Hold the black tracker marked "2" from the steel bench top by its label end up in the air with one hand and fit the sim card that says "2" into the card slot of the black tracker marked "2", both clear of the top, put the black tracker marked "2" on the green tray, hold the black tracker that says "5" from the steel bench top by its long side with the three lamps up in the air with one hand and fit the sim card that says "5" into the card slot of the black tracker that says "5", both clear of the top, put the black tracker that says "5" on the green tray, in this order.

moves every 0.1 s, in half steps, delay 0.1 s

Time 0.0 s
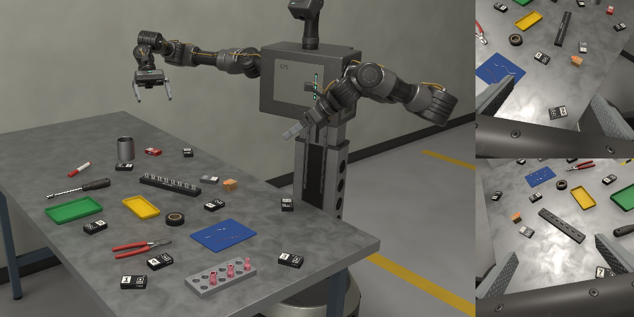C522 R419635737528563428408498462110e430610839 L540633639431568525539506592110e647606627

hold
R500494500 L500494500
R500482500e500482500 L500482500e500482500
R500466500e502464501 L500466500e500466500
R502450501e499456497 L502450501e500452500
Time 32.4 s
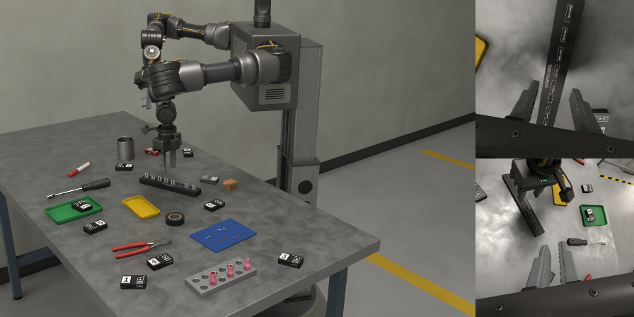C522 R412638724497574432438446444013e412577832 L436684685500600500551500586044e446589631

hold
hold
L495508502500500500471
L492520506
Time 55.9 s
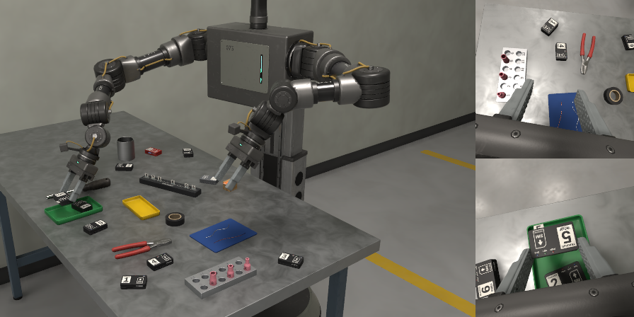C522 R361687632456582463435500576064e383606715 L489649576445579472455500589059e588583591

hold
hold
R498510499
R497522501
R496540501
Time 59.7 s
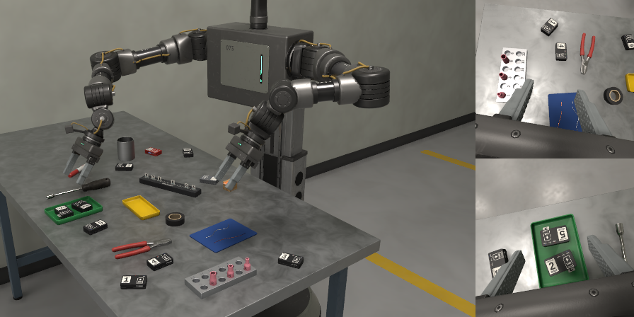C522 R364674638456582463435500576090e378600721 L489649576445579472455500589059e588583591

hold
hold
hold
hold
hold
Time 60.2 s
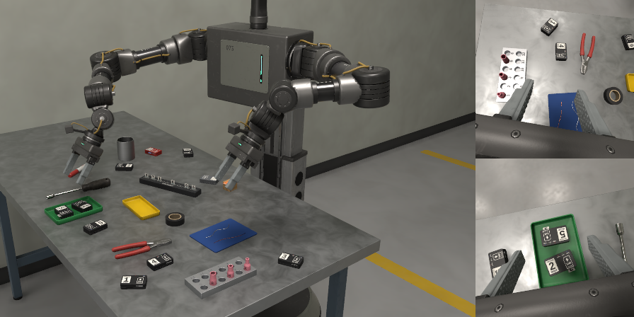C522 R364674638456582463435500576090e378600721 L489649576445579472455500589059e588583591

done
